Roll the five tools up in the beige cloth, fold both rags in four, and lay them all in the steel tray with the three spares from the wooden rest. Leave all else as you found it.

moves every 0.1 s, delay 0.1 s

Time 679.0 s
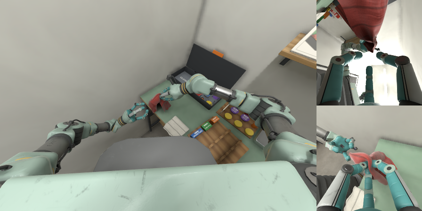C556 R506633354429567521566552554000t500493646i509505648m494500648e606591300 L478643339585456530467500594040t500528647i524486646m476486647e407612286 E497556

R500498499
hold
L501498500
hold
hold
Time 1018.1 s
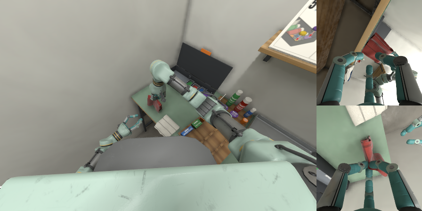C556 R499640358493599512402491517002t500490644i508504643m492504642e558604313 L469669333571500571438452562034t500525647i521488647m478488647e415636230 E497556

hold
hold
hold
hold
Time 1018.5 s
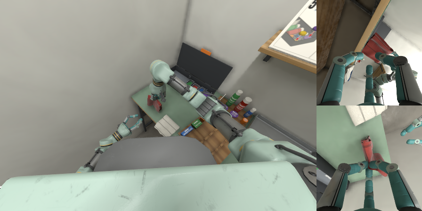C556 R499640358493599512402491517002t500490644i508504643m492504642e558604313 L469669333571500571438451562034t500525647i521488647m478488647e415636230 E497556

hold
hold
R501497499
R500492500
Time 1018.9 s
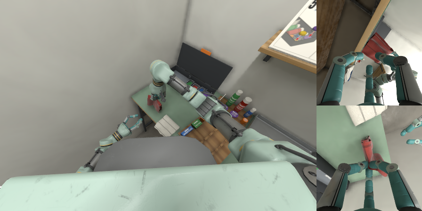C556 R499640358493599512402491517002t500490644i508504643m492504642e558604313 L469669333571500571438451562034t500525647i521488647m478488647e415636230 E497556

R499487501
R499483502
R498483501500501500500
R498486501499507502500
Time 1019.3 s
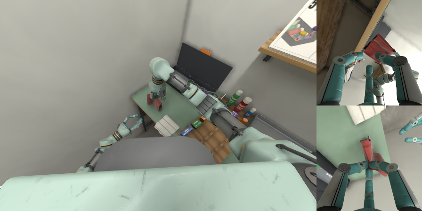C556 R498636359493599512402491517002t500490644i508504643m492504642e558601315 L469669333571500571438451562034t500525647i521488647m478488647e415636230 E497556

R497488501498513505500
R496492501497517507500
R496493501496519507500
R496494501496519508500e497501499
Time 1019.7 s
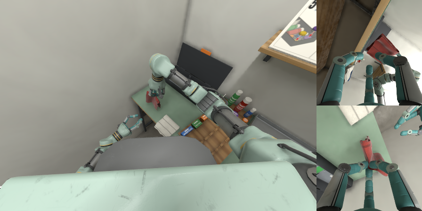C556 R497633359489599511407486533002t500490644i508503643m492504642e559599316 L469669333571500571438451562034t500525647i521488647m478488647e415636230 E497556

R496494501496520508500
R495495501496520508500
R495496501496520508500
R496496501496519508500
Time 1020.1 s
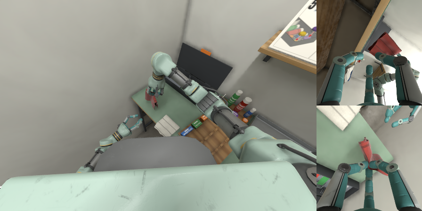C556 R495632360483598509418480554002t500490644i508503643m492504642e558600316 L469669333571500571438451562034t500525647i521488647m478488647e415636230 E497556

R496495501497519508500
R496495501497519507500
R496495500496520507500t500521486
R496495500496520507500e498504497
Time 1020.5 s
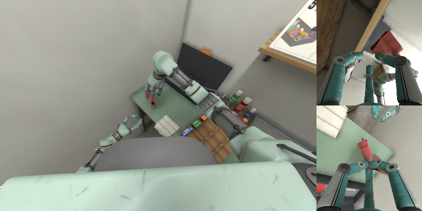C556 R493631361477597509431477569002t500490644i508503643m493504642e559600316 L469669333571500571438451562034t500525647i521488647m478488647e415636230 E497556

R496495501496520508500
R495495501496519508500
R495495501496520508500
R495495500496520508500
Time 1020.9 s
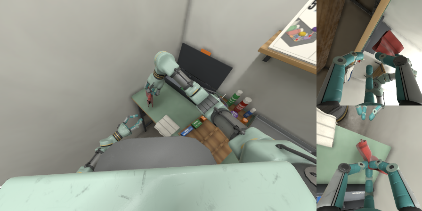C556 R491630361470595511453476585002t500490644i508503643m493504642e559602315 L469669333571500571438451562034t500525647i521488647m478488647e415636231 E497556

R496495500497520508500m524487481
R496495500497519507500
R496495501497519507500
R496495501496519508500e496507496
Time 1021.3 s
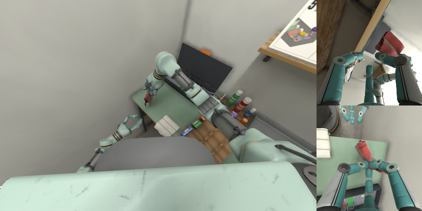C556 R489629362466593514473476593002t500490644i508503643m493503642e559603314 L469669333571500571438451562034t500525647i521488647m478488647e415636231 E497556

R495495501496519508500
R497496500497514506500
hold
R500498499
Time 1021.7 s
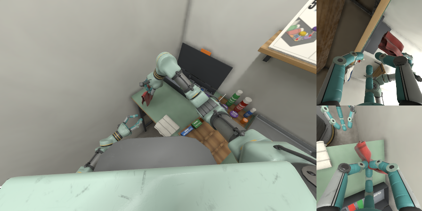C556 R488628363462591517494479598002t500490644i508503643m493503642e559605312 L469669333571500571438452562034t500525647i521488647m478488647e415636231 E497556

hold
hold
hold
hold
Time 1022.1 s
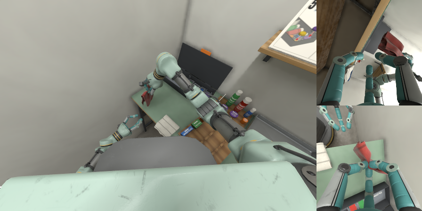C556 R488628363462591517494479598002t500490644i508503643m493503642e559606312 L469669333571500571438451562034t500525647i521488647m478488647e415636231 E497556

hold
hold
hold
hold
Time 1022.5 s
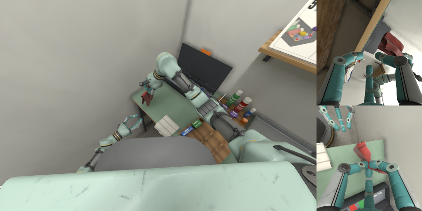C556 R488628363462591517494479598002t500490644i508503643m493503642e559606312 L469669333571500571438451562034t500525647i521488647m478488647e415636231 E497556

hold
hold
hold
hold
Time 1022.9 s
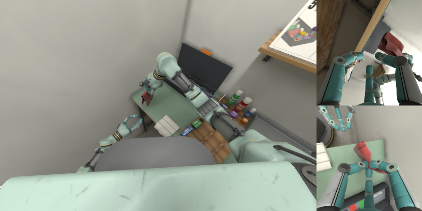C556 R488628363462591517494479598002t500490644i508503643m493503642e559606312 L469669333571500571438451562034t500525647i521488647m478488647e415636231 E497556

hold
hold
R518498493500496498500
R535497487500493496500
R548496482500490494500
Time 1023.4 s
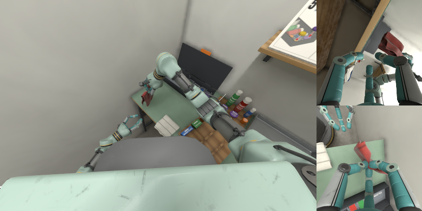C556 R488628362462591517493479598002t500490644i508503643m493503642e560605312 L469669333571500571438452562034t500525647i521488647m478488647e415636231 E497556

R552496480499489494500e543494497
R552496480499489493500e543493496
R552497480499489493500e542492494
R551497481499489493500e543491493
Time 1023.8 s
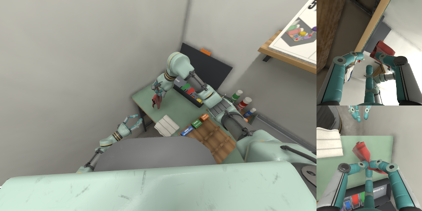C556 R504627357466593512481480596001t500490644i508503643m493503642e574604311 L469669333571500571438451562034t500525647i521488647m478488647e415636231 E497556

R550497481499489493500e542489492
R549497480499488493500e541489491
R549497480499488493500e540488489
R549498480499489494500e538489487
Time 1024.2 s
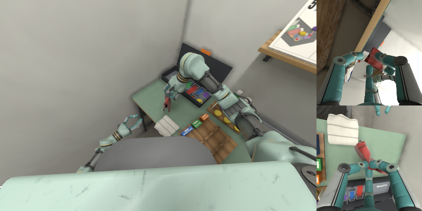C556 R521627351473596508467483593001t500490644i508503643m493503642e588601308 L469669333571500571438451562034t500525647i521488647m478488647e415636231 E497556

R548498480499489494500e537488486
R547498480499489494500e536488485
R546498480499489493500e534488484
R546498480499489493500e532488483
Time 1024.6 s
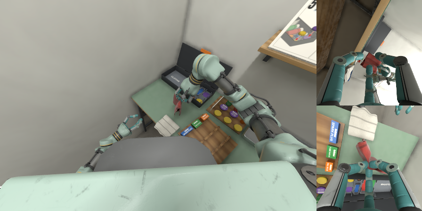C556 R537626345478598504455486588001t500490644i508503643m493503642e601597304 L469669333571500571438451562034t500525647i521488647m478488647e415636231 E497556

R545498480499489493500e531488481
R545499479499489493500e530489480
R544499479499489493500e529489479
R544499479499489493500e528489478
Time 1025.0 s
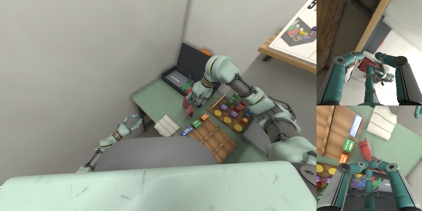C556 R552626338486599501443491582001t500490644i508503643m493503642e612593297 L469669333571500571438451562034t500525647i521488647m478488647e415636231 E497556

R543498479499488493500e527489477
R543498479500486493500
R542499478502484493500
R542500478503482493500
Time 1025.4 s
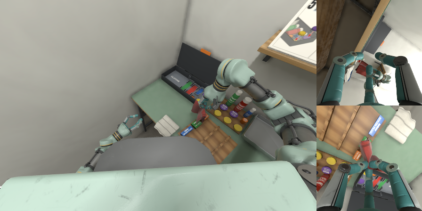C556 R569626331494600499430496572001t500490644i508503643m493503642e624589287 L468669334571500571438451562034t500525647i521488647m478488647e415636231 E497556

R541501477504482493500e523499464
R541502477504482493500
R541502477505482493500
R541502477505481493500
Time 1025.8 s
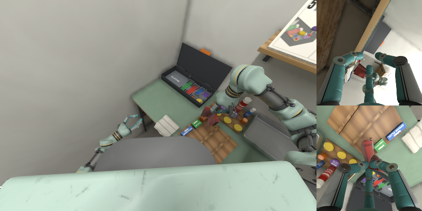C556 R581627325500600503418499558001t500490644i508503643m493503642e630589278 L468669334571500571438451562034t500525647i521488647m478488647e414636231 E497556

R540503477505481493500e516502454
R539503478504481493500e513504454
R538504478504481493500e509507453
R537504478504481492500e505510453
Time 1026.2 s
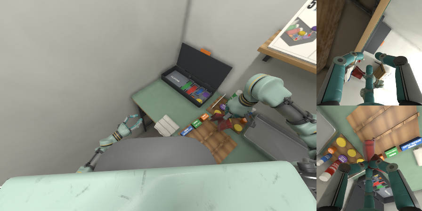C556 R594628318506599509408502539001t500490644i509503643m493503642e636589263 L468669334571500571438451562034t500525647i521488647m478488647e414636231 E497556

R536504478505481492500
R535503479505482492500
R533502480504483493500
R524501485503488495500
